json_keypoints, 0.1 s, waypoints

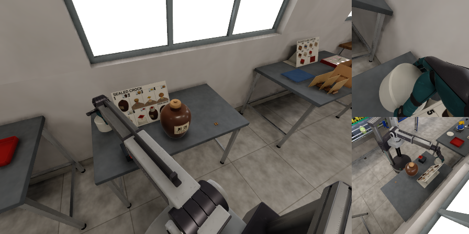R 904 16 143, -5 0 -100, 100 3 -5, 93, tips 14 -18 118, 21 111 114, 4 112 119, -12 110 116, -28 104 97. Base. Head -42 45. Camera 17 117 885, 53 -47 -71, -67 -74 0
{"arm": {"points": [909.9, 16.3, 262.6, 847.1, 14.6, 145.7, 960.0, 17.9, 139.7], "thumb": [14.4, -18.3, 118.2], "index": [21.2, 111.5, 114.2], "middle": [4.1, 111.9, 118.7], "ring": [-11.7, 110.2, 115.7], "little": [-28.5, 103.5, 97.1]}, "base": [0.0, 0.0, 0.000], "head": [-0.732, 0.783]}

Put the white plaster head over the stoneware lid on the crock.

{"arm": {"points": [873.3, -7.9, 318.1, 810.3, -5.4, 201.4, 923.1, -10.3, 195.2], "thumb": [14.3, 15.5, 123.5], "index": [20.3, 90.2, 120.0], "middle": [4.3, 98.7, 121.2], "ring": [-10.5, 107.7, 116.6], "little": [-28.5, 104.0, 96.6]}, "base": [0.6, 0.2, 0.000]}
